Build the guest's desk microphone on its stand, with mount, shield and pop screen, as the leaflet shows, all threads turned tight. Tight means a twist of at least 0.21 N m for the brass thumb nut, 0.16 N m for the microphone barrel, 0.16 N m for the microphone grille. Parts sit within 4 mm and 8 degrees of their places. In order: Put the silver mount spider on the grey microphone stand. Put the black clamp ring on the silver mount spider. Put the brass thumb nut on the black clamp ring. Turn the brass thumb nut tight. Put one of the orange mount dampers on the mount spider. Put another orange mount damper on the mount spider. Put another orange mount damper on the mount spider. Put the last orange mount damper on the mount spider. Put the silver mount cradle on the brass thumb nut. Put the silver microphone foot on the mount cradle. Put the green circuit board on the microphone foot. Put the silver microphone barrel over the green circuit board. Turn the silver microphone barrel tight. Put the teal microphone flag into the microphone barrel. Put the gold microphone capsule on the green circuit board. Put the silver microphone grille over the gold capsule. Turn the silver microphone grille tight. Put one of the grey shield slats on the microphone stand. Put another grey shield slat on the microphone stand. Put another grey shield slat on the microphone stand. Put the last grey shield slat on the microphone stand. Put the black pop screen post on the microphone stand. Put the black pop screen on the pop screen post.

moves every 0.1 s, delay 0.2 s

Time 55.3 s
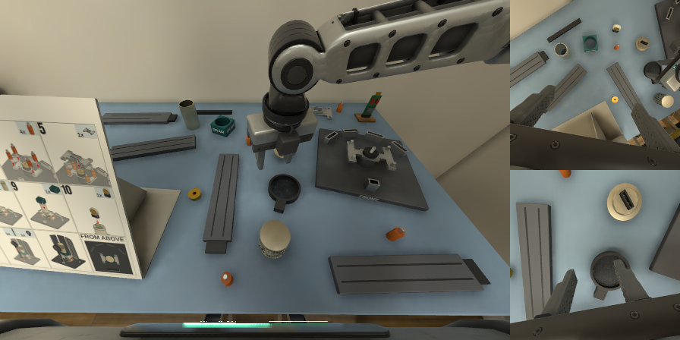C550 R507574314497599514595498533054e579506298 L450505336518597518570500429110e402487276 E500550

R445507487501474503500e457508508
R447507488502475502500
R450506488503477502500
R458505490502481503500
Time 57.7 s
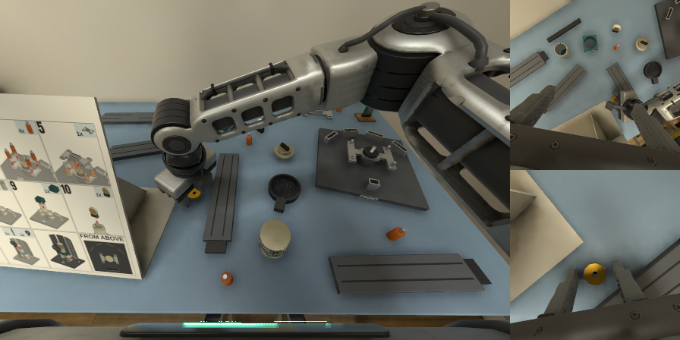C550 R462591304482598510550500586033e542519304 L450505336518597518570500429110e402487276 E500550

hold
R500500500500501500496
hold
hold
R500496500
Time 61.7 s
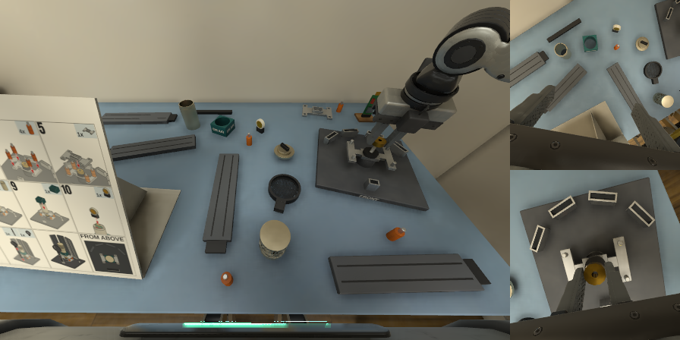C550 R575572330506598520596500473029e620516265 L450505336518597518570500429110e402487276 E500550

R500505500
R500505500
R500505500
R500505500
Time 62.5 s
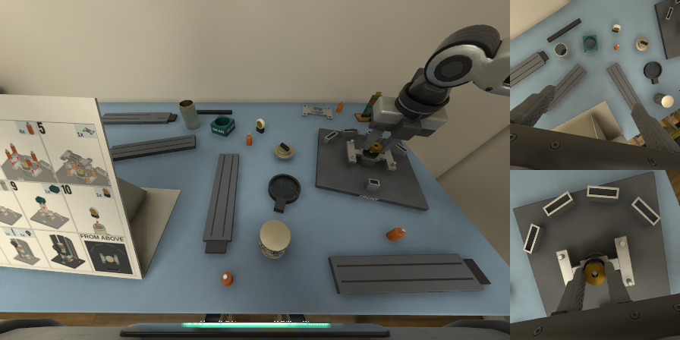C550 R575576330506598520596500473029e620518265 L450505336518597518570500429110e402487276 E500550

R500500500500500500500
hold
hold
hold
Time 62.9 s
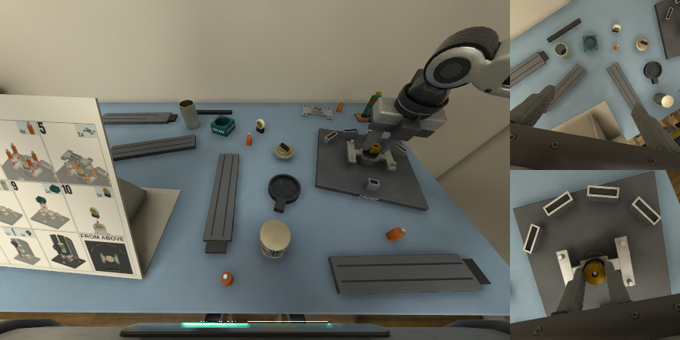C550 R575576330506598521596500473028e620518265 L450505336518597518570500429110e402487276 E500550

hold
hold
R500500500500500500511
hold
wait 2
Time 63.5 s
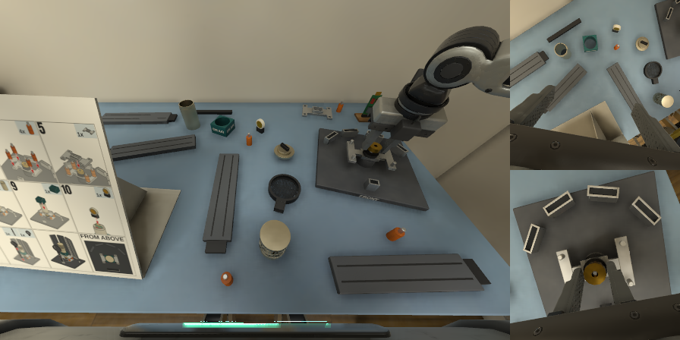C550 R575576330506598521596500473039e620518265 L450505336518597518570500429110e402487276 E500550

R500500500500499500500
R500500500498490500500
R500501499496478501500
R500501499495463500500
R500500500495452499500
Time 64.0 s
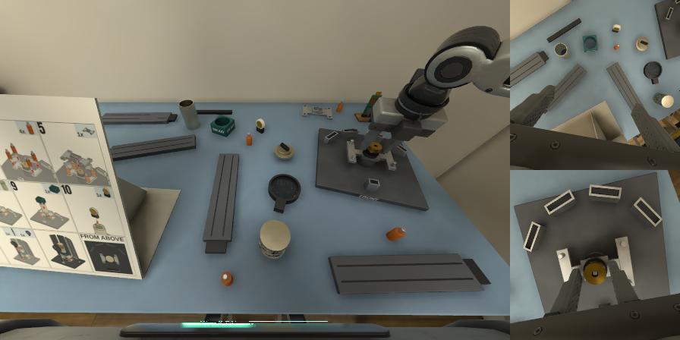C550 R575576330505598520598500479039e620518265 L450505336518597518570500429110e402487276 E500550

R499500500495447499500e499499502
R499501500496445498500
R500500500497445497500
R500501499497446496500
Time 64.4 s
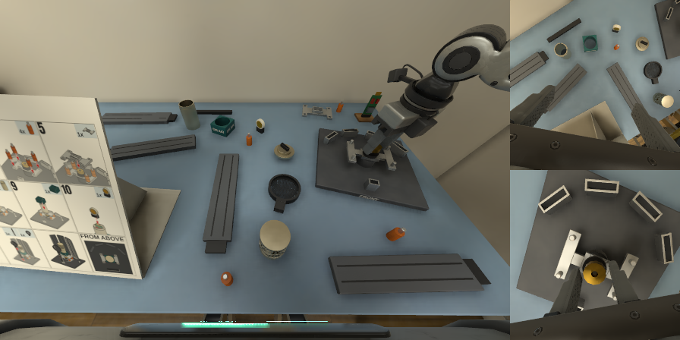C550 R575576329494599512590500544039e621519265 L450505336518597518570500429110e402487276 E500550

R500500500498446495500e494497510
R500500500499445495500
R500500500500445495500
R501501500500445495500e496498506
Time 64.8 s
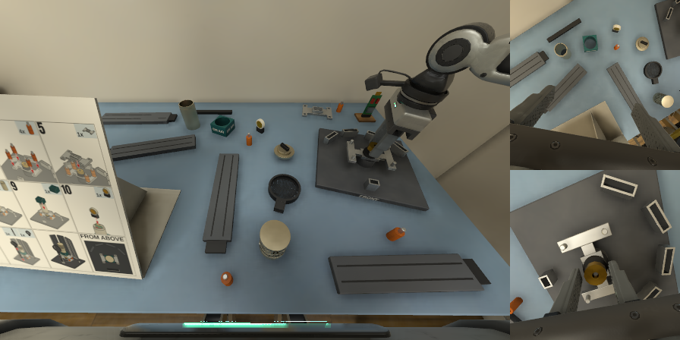C550 R575577329494600502529500596039e619519268 L450505336518597518570500429110e402487276 E500550

R501500500501445497500
R500499500501446499500
R500500500500446500500
R500500500500446500500e500500500
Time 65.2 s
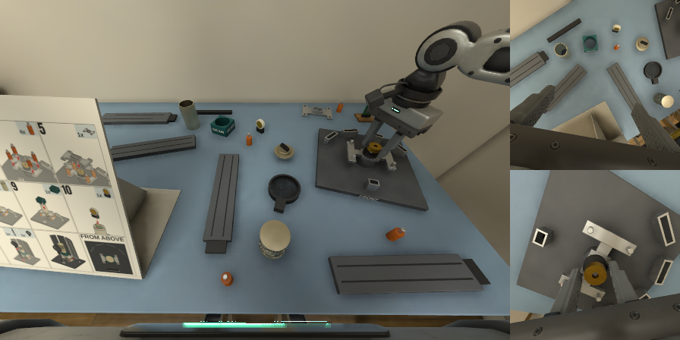C550 R575577329500600500449500586039e617519271 L450505336518597518570500429110e402487276 E500550

R500500500500454500500
R500500500500464500485
R500501500500479500500
hold
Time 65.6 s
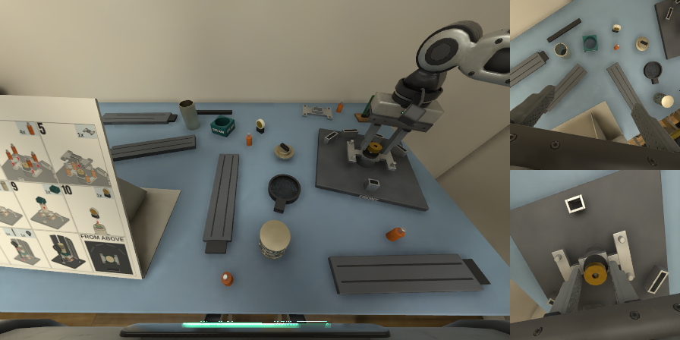C550 R575577329500600500404500526039e617519271 L450505336518597518570500429110e402487276 E500550

R500500500500499500500
R500500500500500500500
R500500500500510500500
R500500500500524500500
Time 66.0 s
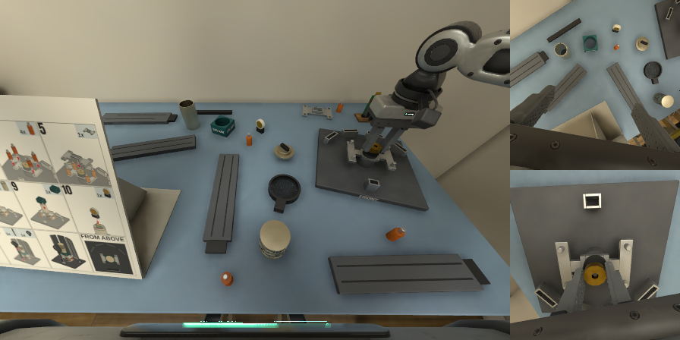C550 R575577329500600500400500508029e617520271 L450505336518597518570500429110e402487276 E500550

R500500500500540500500e499495500
R500500500500552500500
R500500500500557500500
R500500500500558500500
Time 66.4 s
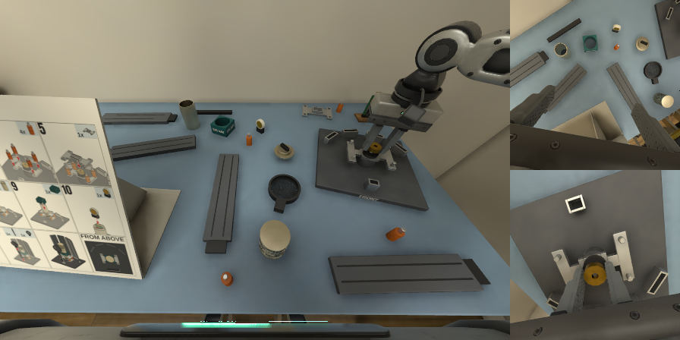C550 R575577329500600500409500541029e617519271 L450505336518597518570500429110e402487276 E500550

R501500500500558500500e500496499
R501500500500559500500
R501500500500559500500
R501500500500558500500
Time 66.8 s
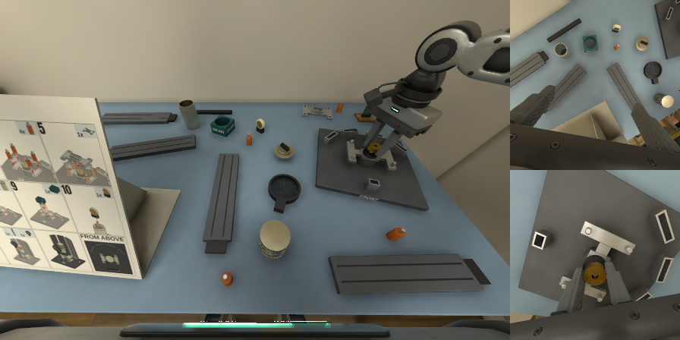C550 R575577329500600500472500596029e617518271 L450505336518597518570500429110e402487276 E500550

R501500499500558500500e499496500
R501500499500559500500
R501500499500559499500
R500500499500559500500
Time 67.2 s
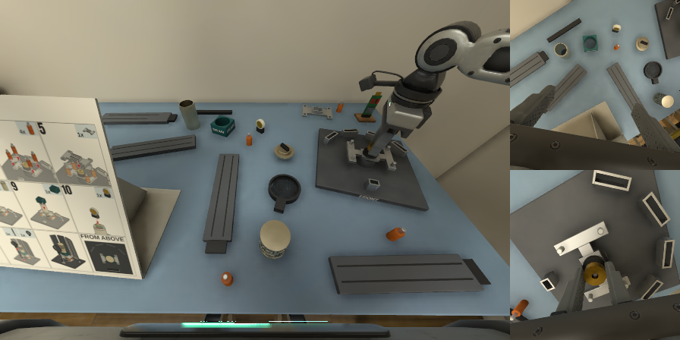C550 R575577329500600500556500583029e617517271 L450505336518597518570500429110e402487276 E500550

R500500499500559500500e499496500
R500500499499558500500
R500500499499558500500
R500500499500558500500
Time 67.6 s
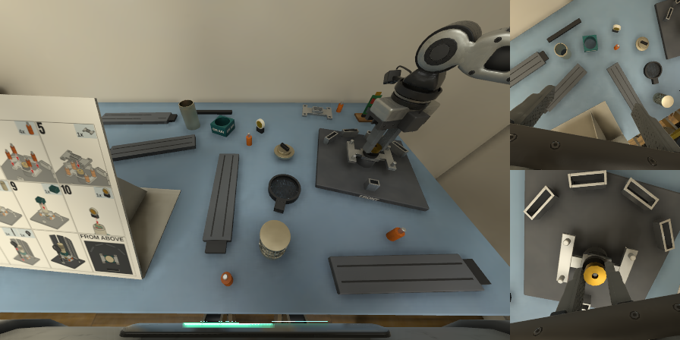C550 R575577329500600500600500508029e617516271 L450505336518597518570500429110e402487276 E500550

R500500499500559500500e500496499
R500500499500558500500
R500500499500549500500
R500500499500538500500
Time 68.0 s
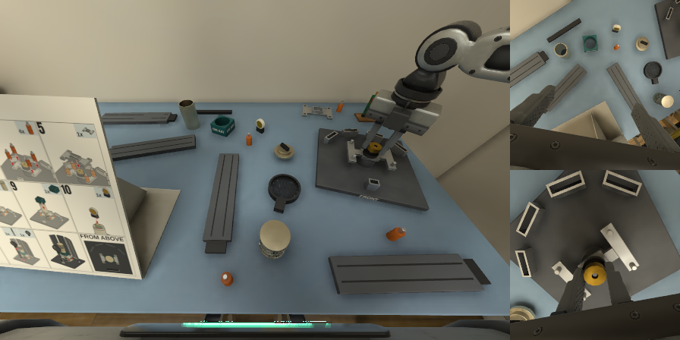C550 R575577329500600500570500428029e617516271 L450505336518597518570500429110e402487276 E500550

R500500499500523500500
R500500499500509500500
hold
hold
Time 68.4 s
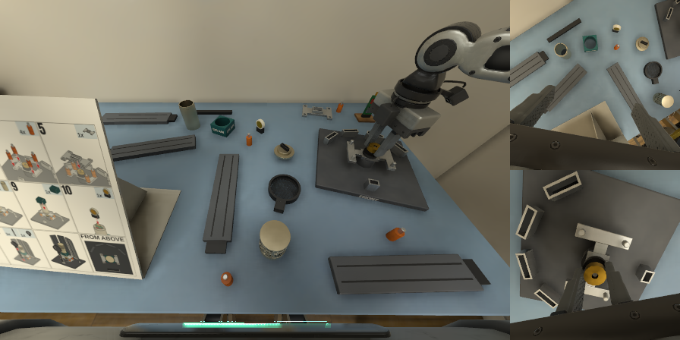C550 R575577329500600500520500402029e617516270 L450505336518597518570500429110e401487276 E500550

R500500499500499500510
hold
R500500500
hold
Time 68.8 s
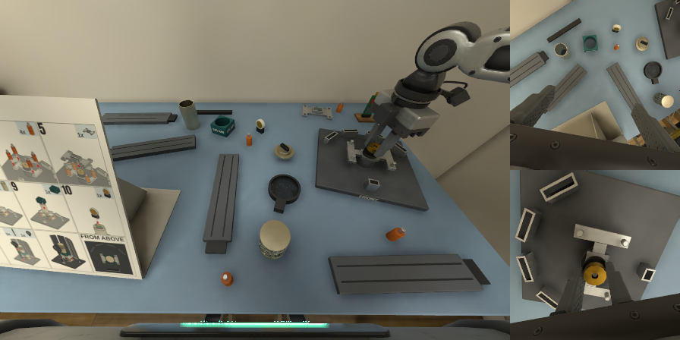C550 R575577329500600500518500402040e617516270 L450505336518597518570500429110e401487276 E500550

R500500501500495500500e499496500
R500500500500483500500
R499499500500469500500
R500500500500456500500
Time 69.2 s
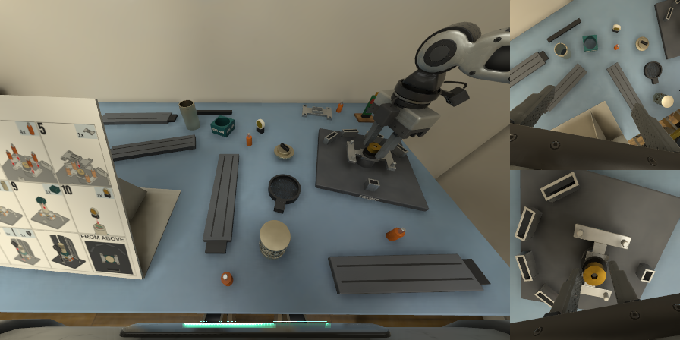C550 R575577329500600500521500402039e617515270 L450505336518597518570500429110e401487276 E500550

R500500500500447500500
R500500500500444500500e500500500
R500500500500444500500
R500500500500444500500
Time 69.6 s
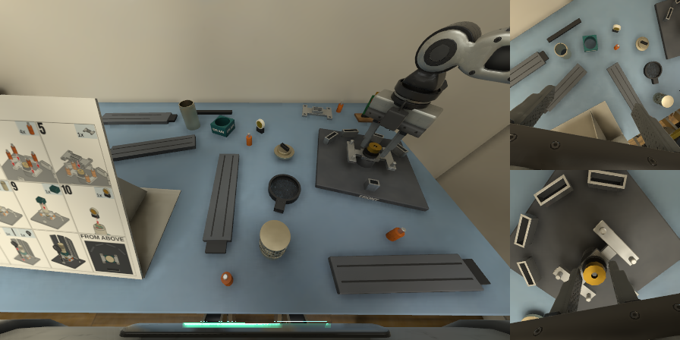C550 R575577329500600500574500433039e617516271 L450505336518597518570500429110e402487276 E500550

R500500500499443500500
R500500500500443500500e499500501
R500500500500444500500
R500500500500444500500
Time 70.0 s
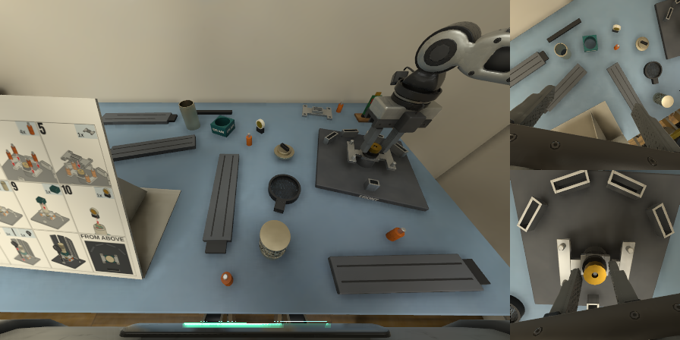C550 R575577329500600500599500511039e617517271 L450505336518597518570500429110e401487276 E500550

R501500500500443500500e501501499
R501500500500443500500
R500500500500444500500
R500501500500444500500
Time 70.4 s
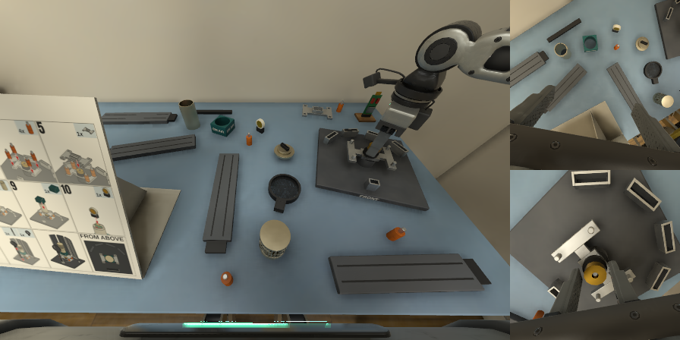C550 R575577329500600500557500582039e617517271 L450505336518597518570500429110e402487276 E500550

R500500500500443500500e500500500
R500500500500443500500
R499500500501443500500
R500500500500444500500e500501500
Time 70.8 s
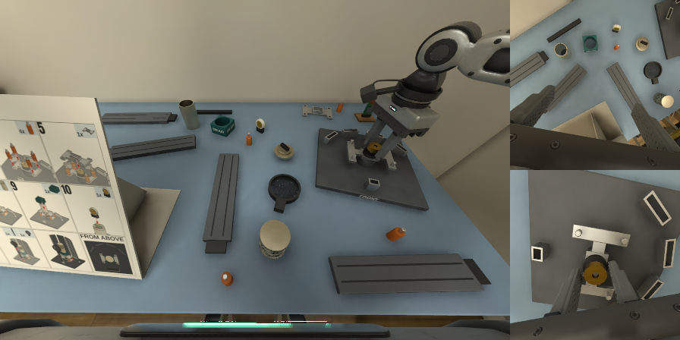C550 R575577329500600500475500597039e617519271 L450505336518597518570500429110e402487276 E500550

R500500500500448500500
R500500501500457500500
R500500500500470500486
R500500500500486500500
